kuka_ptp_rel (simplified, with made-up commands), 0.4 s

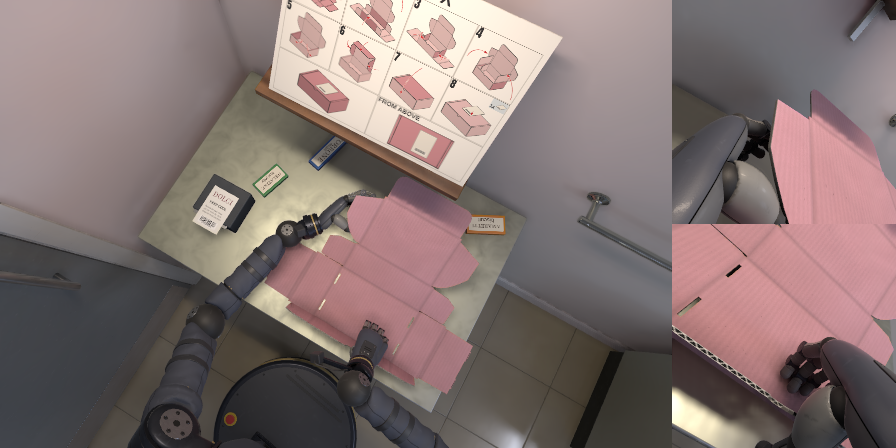R joints 55 18 -77 115 28 -96 73, 436 26 20, -8 -1 -100, 98 18 -8, 61, tips 15 0 123, 21 82 121, 5 72 123, -13 77 122, -28 79 110. L joints 29 26 -19 64 130 -27 -21, 707 211 67, 38 -92 -11, -91 -36 -20, 85, tips 14 3 124, 21 -96 126, 4 -96 125, -12 -97 122, -27 -96 106. Torso joints 635. Base. Camera 434 114 1231, 17 13 -98, 63 -78 0

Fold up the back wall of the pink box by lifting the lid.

R: PTP_REL {A1 -0.97, A2 -0.36, A3 -0.70, A4 -1.30, A5 -1.77, A6 0.60, A7 1.06}
R: GRIP(50.6)
R: SET_thumb({thumb_x 0.9, thumb_y 13.5, thumb_z 2.4})
R: SET_index({index_x 1.3, index_y -13.7, index_z 5.2})
R: SET_middle({middle_x 0.1, middle_y -8.8, middle_z -0.2})
R: SET_ring({ring_x -0.1, ring_y -9.4, ring_z 0.7})
R: SET_little({little_x 1.1, little_y -6.8, little_z -0.2})
L: PTP_REL {A1 2.66, A2 1.86, A3 -2.41, A4 -0.67, A5 -0.62, A6 -3.72, A7 2.57}
L: GRIP(85.1)
L: SET_thumb({thumb_x 1.3, thumb_y -0.8, thumb_z -0.1})
